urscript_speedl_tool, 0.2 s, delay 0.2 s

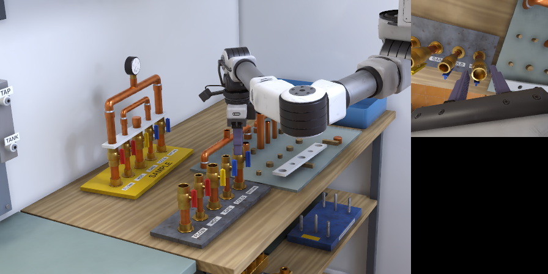R 61 628 1630, 0 100 0, 9 0 100, 42. Base. Camera 756, -1 34 94, 100 4 0

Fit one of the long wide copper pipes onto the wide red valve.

speedl(in_tool([-0.028, 0.178, -0.070, 0.00, 0.01, 0.00]), a=5)
rq_move(176)
set_base([0.000, 0.000, 0.00])
